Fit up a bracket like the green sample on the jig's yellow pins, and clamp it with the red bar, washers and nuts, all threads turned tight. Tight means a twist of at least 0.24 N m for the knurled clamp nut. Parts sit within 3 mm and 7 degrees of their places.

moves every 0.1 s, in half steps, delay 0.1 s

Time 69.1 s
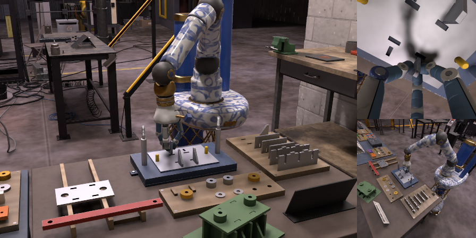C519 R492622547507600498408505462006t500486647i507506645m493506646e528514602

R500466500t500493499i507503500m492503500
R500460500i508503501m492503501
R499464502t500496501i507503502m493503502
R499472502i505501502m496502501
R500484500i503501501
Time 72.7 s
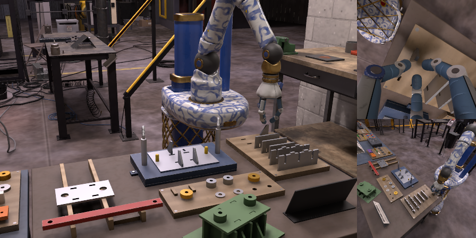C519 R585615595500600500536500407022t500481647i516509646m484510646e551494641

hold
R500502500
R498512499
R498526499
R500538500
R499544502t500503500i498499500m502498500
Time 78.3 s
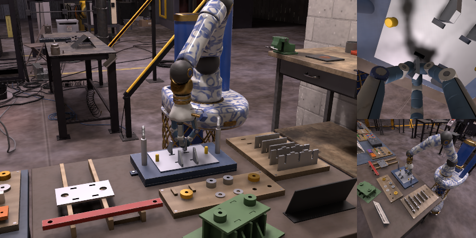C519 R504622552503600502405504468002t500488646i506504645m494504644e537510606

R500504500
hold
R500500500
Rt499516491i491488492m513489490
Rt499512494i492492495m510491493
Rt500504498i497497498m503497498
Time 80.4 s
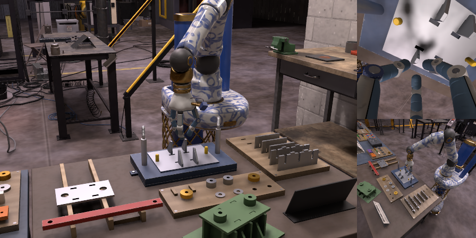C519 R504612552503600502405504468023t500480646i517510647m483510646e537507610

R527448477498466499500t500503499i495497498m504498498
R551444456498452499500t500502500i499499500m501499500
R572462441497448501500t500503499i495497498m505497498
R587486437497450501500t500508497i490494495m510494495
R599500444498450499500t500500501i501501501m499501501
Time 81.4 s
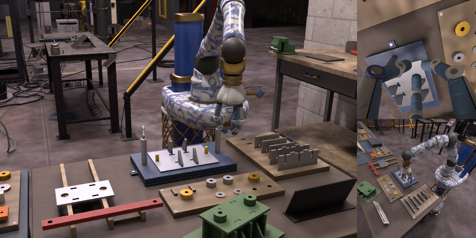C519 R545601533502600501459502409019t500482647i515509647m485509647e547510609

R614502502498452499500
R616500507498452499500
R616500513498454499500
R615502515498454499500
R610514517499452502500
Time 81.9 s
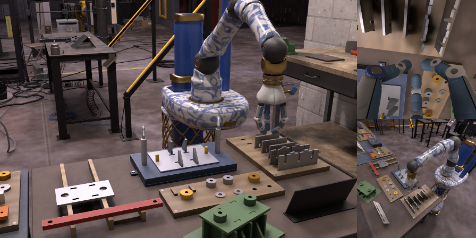C519 R575602535501600500502500400019t500482646i515509647m485509647e556512610

R600524515500452500500
R567532511498460499500
R532534507498474499500
R509522504500486500500
hold
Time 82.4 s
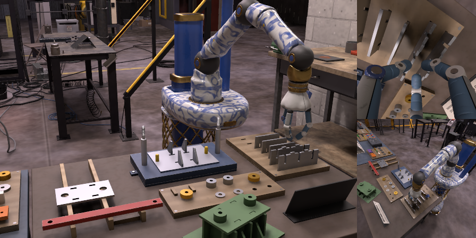C519 R593609538500600500535500406019t500482646i515509647m485509647e564517609

hold
hold
hold
R500512500
R500524500
R500536500e510512496
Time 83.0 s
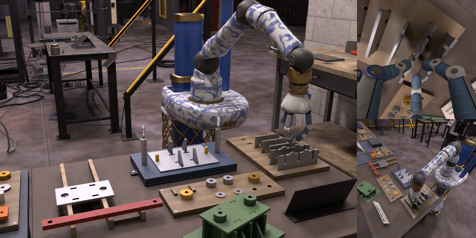C519 R593610538500600500536500407019t500482646i515509647m485509647e564518608

R498542499t500503500i498499500m502499500
R500540500t500505500i496497500m504498500
R498530499498502499500m504497500
R500518500t500505500i495497500m504497500
Rt500505500i495498500m505497500
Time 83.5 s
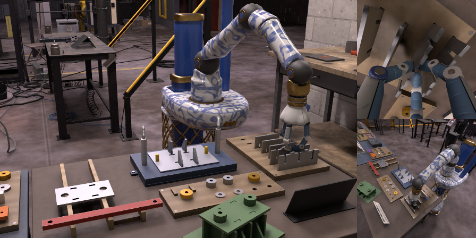C519 R593620538500600500535499406012t500486647i512507647m488507647e566521606

R500500500t500499500i497499500m505497500
Rt500499500i500500499m505497500
Rm506496499
Rt500506498i494496497m506496497
Rt500513494i485491492m514491490
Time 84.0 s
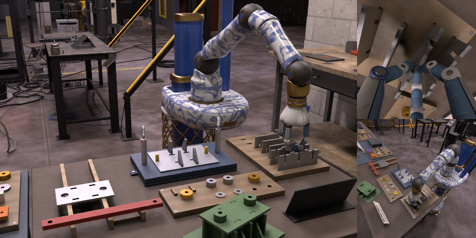C519 R593620538500600499535499406007t500486647i510506646m493505648e566521606

Rt500519490i479487486m519488484
Rt500518490i480488486m519488484
Rt500519489i480488485m520487484
hold
Rt500519489m520487483
Ri479487484m521487483
R500496500t500520488m521487482
Ri478487483m522486482
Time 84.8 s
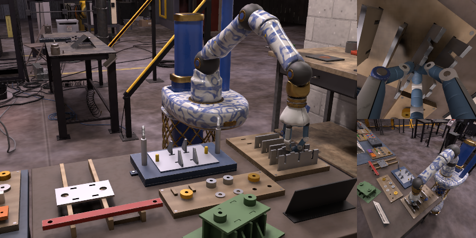C519 R593620538500600499535499406001t500488646i506504645m495504646e566521606

Rt500521488m522486481
Ri477486482m523486481
Rt500521487m523485480
R500490500t500522487i476485481m524485480
R500476500i476485480m524485479
R497456501t500523486m525485478
R495430502i475485479m525484478
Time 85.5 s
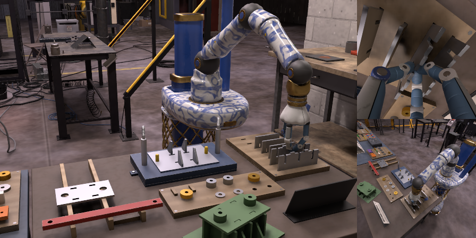C519 R593618538500600499535499406000t500489646i505504645m495504646e566521607

R488410504
R475400507503500499500
R452408512
R427428519502500501500
R406454522
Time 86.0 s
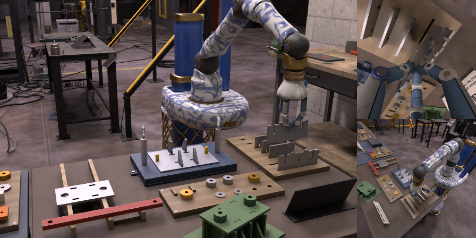C519 R588597539501600500535499406000t500489646i505504645m495504646e560511613

R395478519
R389494512
R388498503
R388498494504500502500
R387496490
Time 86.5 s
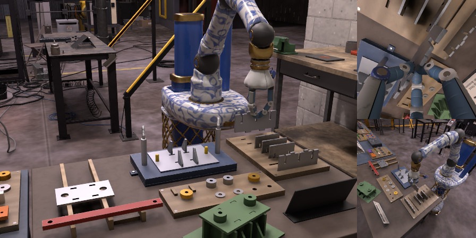C519 R561592543501600500535499406000t500489646i505504645m495504646e548503619

R390498484
R390496483
R390498478
R389500476
R393510477
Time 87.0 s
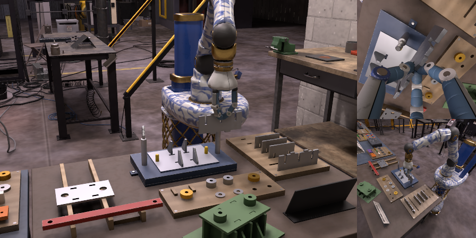C519 R532591538500600501535501406000t500489646i505504645m495504646e538504614

R397526477
R413548479501500503500
R439570485
R466574494e493530469
R487558499
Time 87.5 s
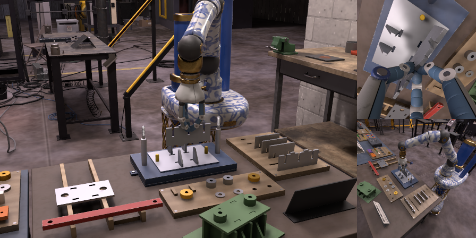C519 R507602532500600502535502407000t500489646i505504645m495504646e529512604

R500534500
R502512501
hold
hold
hold
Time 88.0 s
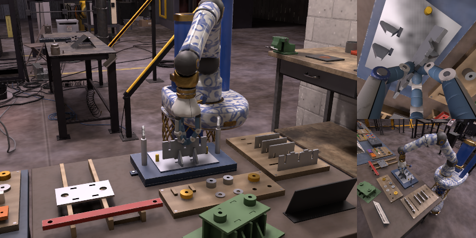C519 R506611532499600502535502407000t500489646i505504645m495504646e529515601

R501498498
R502500496500498500500
R502502494500496500500
R503502493498494499500
R504504495
R503506499500498500500
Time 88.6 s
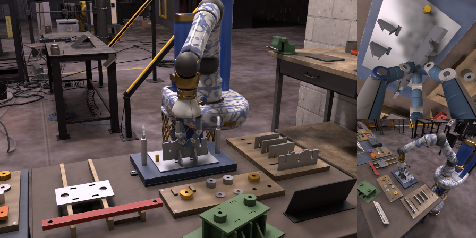C519 R506611531499600502538502407000t500489646i505504645m495504646e529516601

R500506500
R500506500
R500504500
hold
R500498500
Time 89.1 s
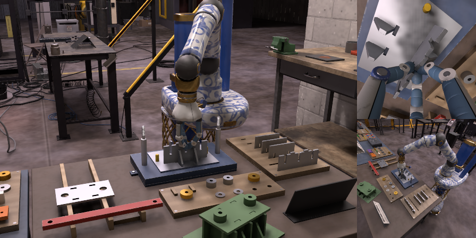C519 R507614531499600502539502408000t500489646i505504645m495504646e529517600

hold
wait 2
R499498502t500518490i481488485m520488484
Rt500506497i493496496m507496496
R500496500t500499500i501500500m499500500
R502492501t500499500i501501500m499500500
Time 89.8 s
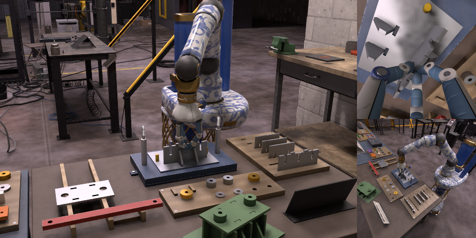C519 R506614531499600502539502408002t500488647i506505645m494504646e529517600

R502484501t500499499i501501499m499501499
R500474500t500499499i502501499m499501499
R500470500t500495499i505502500m494503499
R500472500i506503501m493503500
R500482500t500498500i506502501
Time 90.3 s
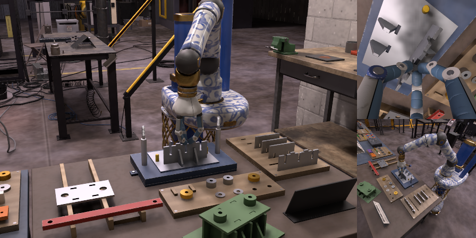C519 R507609531499600501539502408010t500483646i509507645m490506646e529515601

Ri504501501m496502501
hold
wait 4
R499502502
hold
hold
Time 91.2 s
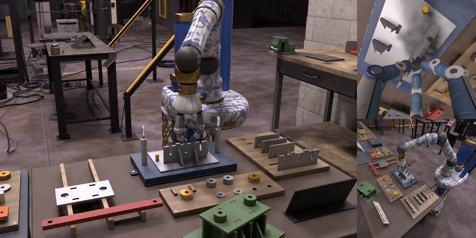C519 R507607531499600502539502408018t500483646i514508646m485509646e529514602

hold
R507486499
R518474499t500499500i501501500m499500500
R548472498
R577478497
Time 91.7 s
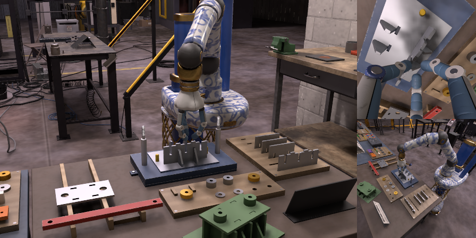C519 R509604531499600502539502408019t500482646i515508646m485509646e529513603

R597488495498502499500
R604496495
R608500495
R608502495
R608502495
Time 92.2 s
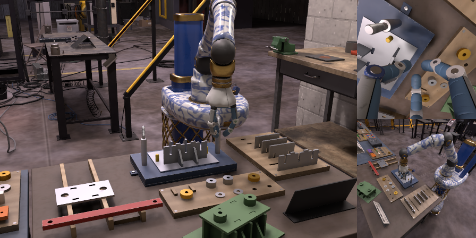C519 R535602530499600501538501407020t500482646i515509646m484509646e540512605

R606500494
R606502496498502499500
R606502496
R607500497
R608502495
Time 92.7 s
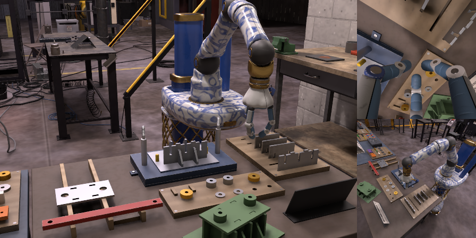C519 R563602529499600500537500407020t500482646i515509646m484509646e551514605

R606502494
R604504494499502497500
R602510495
R592518497
R562526497
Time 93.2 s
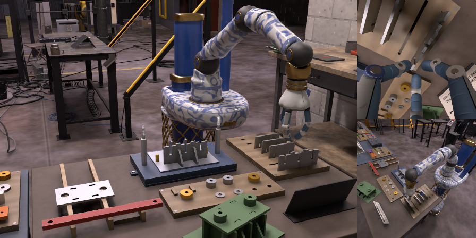C519 R591604528500600500536500407020t500482646i515509646m484509646e563523603

R530528500498500499500
R509518499
hold
hold
hold
hold
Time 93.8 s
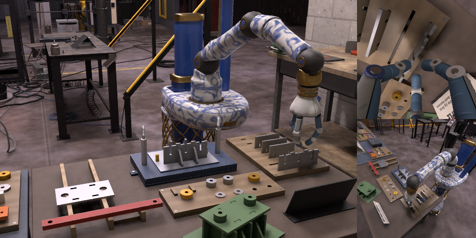C519 R597609527500600499536499407020t500482646i515509646m484509646e567528601

R500510500
R500524500
R500538500
R498542499t500502500i499499500m502499500
R497540501t500504500i497498500m504498500
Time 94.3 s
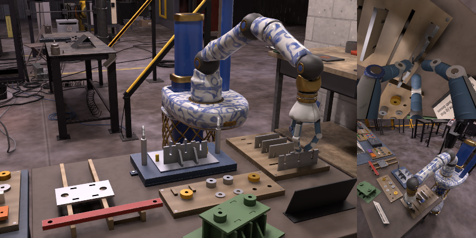C519 R597614527500600499536499407020t500482646i515509646m484509646e568529601

R500530500
R500516500t500504500i496498500m504498500
Rt500504500i496498500m504498500
Rt500504500i496498500m504498500
Rt500499500i496498500m504497500
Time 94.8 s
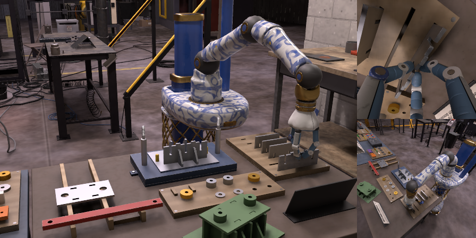C519 R597620527500600499536499407010t500487647i511507647m489507647e568531599

Ri496497500m500499500
Ri496497500
Ri496497500
Rt500504498i495496497m506496497
Rt500513494i485491489m517490490
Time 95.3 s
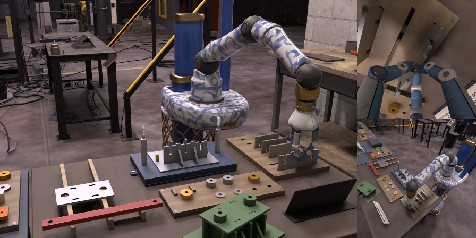C519 R597620527501600499536499407007t500485647i506505647m490505647e568531599

Rt500521488i477486479m526485480
R500498500t500523486i475485477m527485477
R500486500i475485478m526485478
R500468500t500522487
R497440501
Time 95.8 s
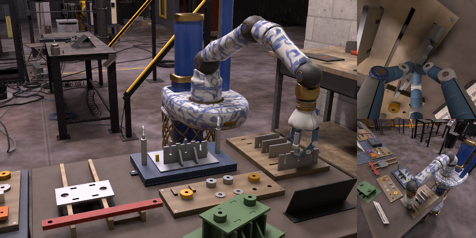C519 R597618527500600499536499407000t500488646i504503645m494503645e568531600

R491416501
R474402500502502501500
R457398499
R435410501502500501500e471460518
R417424502
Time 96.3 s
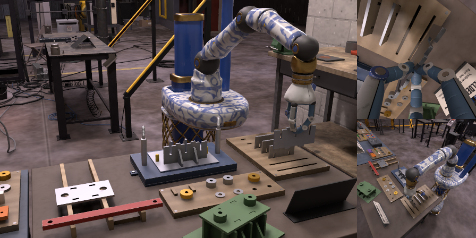C519 R590596527500600500535500406000t500488646i504503645m494503645e564523603

R402446502
R391466502
R386482503502500501500
R386490504
R385496506
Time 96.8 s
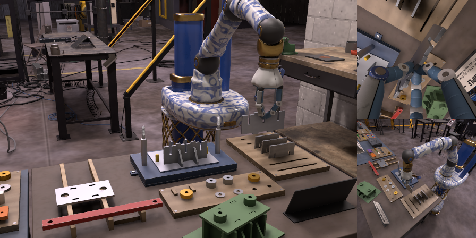C519 R563587528500600500535500406000t500488646i504503645m494503645e552513607

R386498509
R386496513
R386496518502500501500
R388496525
R390498530
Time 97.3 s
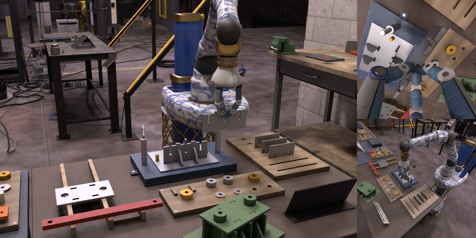C519 R533587531500600501536501407000t500488646i504503645m494503645e540508609

R393500540
R397506544
R410530545
R426558538501500503500
R450582527
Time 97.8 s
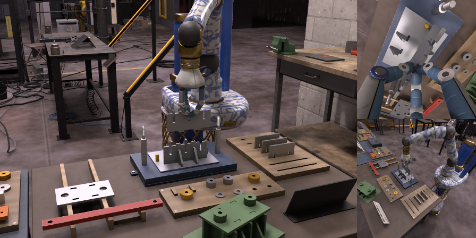C519 R507592541500600501536501407000t500488646i504503645m494503645e530504614

R472590514502500501500
R489574506502500501500
R497550501
R502522501
hold
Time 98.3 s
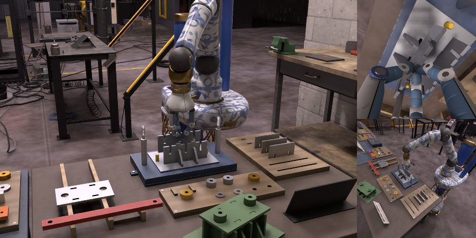C519 R501611543499600502536502407000t500488646i504503645m494503645e527508609

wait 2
R500498500
R499500502
R498502506497498501500
R498502506497496501500
R500502506
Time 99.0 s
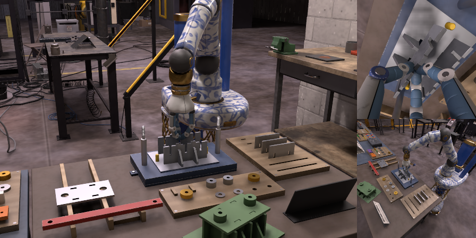C519 R501611544499600501536501407000t500488646i504503645m494503645e527508609

R499504502
R499506502
R500506500
R500504500
R500502500
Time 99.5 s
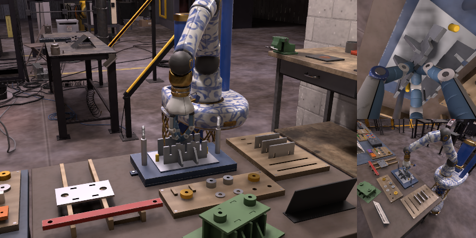C519 R501613544499600501537501407000t500488646i504503645m494503645e527508608

hold
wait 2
Rt500511495i487492491m514492491
Rt500500499i499500500m501500500
R500496500t500499500i501500500m499500500
R500494500t500499500i501501500m499501500
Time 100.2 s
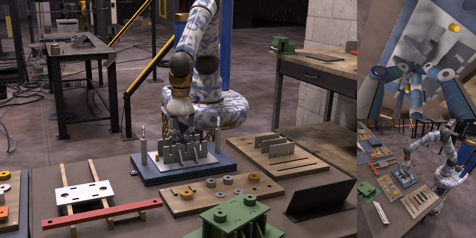C519 R501614544499600501537501407003t500486646i505504646m493504646e527508608

R499484502t500499499i501501499m499501499
R499474502t500498499i502501499m498501499
R500470500t500497499i503501499m497501499
R500474500t500497500i507503500m495503500
R500482500t500499501i507503501m495503501
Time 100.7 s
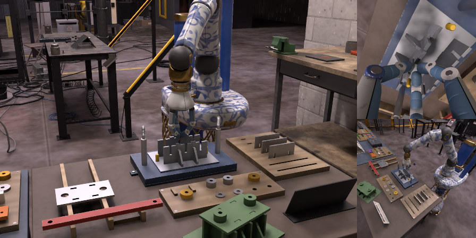C519 R501609544499600501537501407009t500483645i508505645m490505645e527507610

Rt500501501
Rt500501501m497502501
hold
Ri501501501
hold
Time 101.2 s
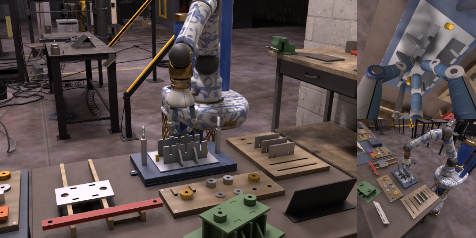C519 R501607544499600501537501407018t500483647i514508646m485509646e527506611

R502498501
R502484501
R507468505t500499500i501500500
R526454520
R550450536
R573464548
